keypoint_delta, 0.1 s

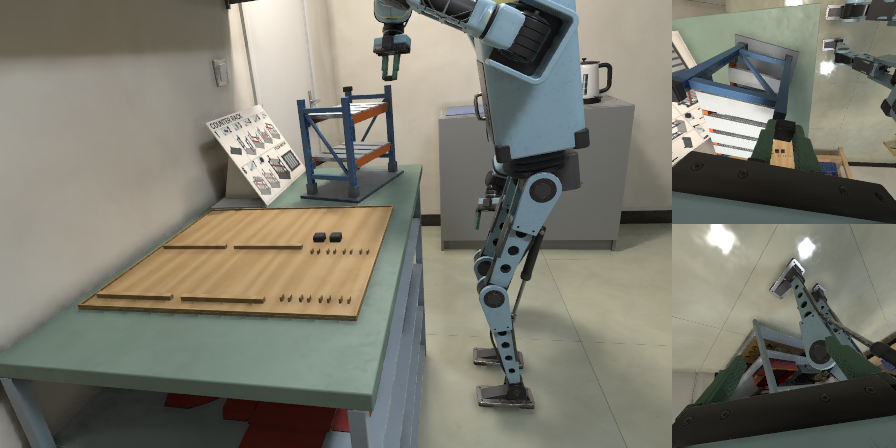R 572 758 1772, -28 84 -47, 61 -22 -76, 110. L 165 93 1525, -17 94 -30, 87 0 -50, 24. Base. Camera 1271, -4 36 93, 99 10 0

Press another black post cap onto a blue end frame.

R499499500500501499500501499 L500502504477500513519500490 B500500500
